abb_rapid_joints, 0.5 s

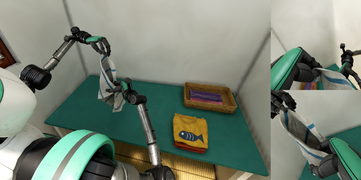R joints 21 33 -22 113 76 -44 50, 478 -15 1183, -9 96 -25, 100 9 -1, 24, tips 15 27 124, 21 66 125, 4 67 125, -13 67 122, -28 68 109. L joints 85 9 -30 33 111 -96 -58, 562 20 1343, -21 -61 -77, 0 79 -62, 0, tips 15 -40 125, 25 -49 125, 3 -48 126, -12 -47 122, -27 -49 110. Torso joints 397. Base. Camera -52 -361 1651, 74 26 -62, 31 -95 -4
T_ROB_R: MoveAbsJ [21.3,32.9,-22.2,113.2,76.3,-43.8,50.1], vmax, fine, tool0;
T_ROB_R: g_MoveTo 24.1;
T_ROB_R: Set_thumb [14.9,27.3,124.4];
T_ROB_R: Set_index [20.9,66.2,125.1];
T_ROB_R: Set_middle [4.0,66.7,124.9];
T_ROB_R: Set_ring [-12.6,67.0,121.5];
T_ROB_R: Set_little [-27.8,68.4,109.5];
T_ROB_L: MoveAbsJ [85.5,8.7,-30.3,33.0,111.4,-96.0,-58.1], vmax, fine, tool0;
T_ROB_L: g_MoveTo 0.0;
T_ROB_L: Set_thumb [14.7,-40.4,124.7];
T_ROB_L: Set_index [25.1,-49.2,125.4];
T_ROB_L: Set_middle [3.3,-48.5,126.1];
T_ROB_L: Set_ring [-12.5,-47.1,121.9];
T_ROB_L: Set_little [-27.2,-49.3,109.6];
Set_torso [396.5];
Set_base [0.0,0.0,0.0];

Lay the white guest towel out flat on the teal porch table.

T_ROB_R: MoveAbsJ [20.8,33.3,-21.7,113.2,77.1,-43.8,49.4], vmax, fine, tool0;
T_ROB_R: g_MoveTo 23.9;
T_ROB_R: Set_thumb [15.0,27.3,124.4];
T_ROB_R: Set_index [21.0,65.8,125.0];
T_ROB_R: Set_middle [4.0,66.7,125.0];
T_ROB_R: Set_ring [-12.6,66.7,121.6];
T_ROB_R: Set_little [-27.7,68.5,109.5];
T_ROB_L: MoveAbsJ [85.5,8.7,-30.3,33.1,111.4,-96.0,-58.0], vmax, fine, tool0;
T_ROB_L: Set_thumb [18.0,-65.2,114.1];
T_ROB_L: Set_index [19.5,-35.3,119.4];
T_ROB_L: Set_middle [4.3,-40.7,122.1];
T_ROB_L: Set_ring [-12.5,-47.9,121.9];
T_ROB_L: Set_little [-27.1,-49.2,109.6];
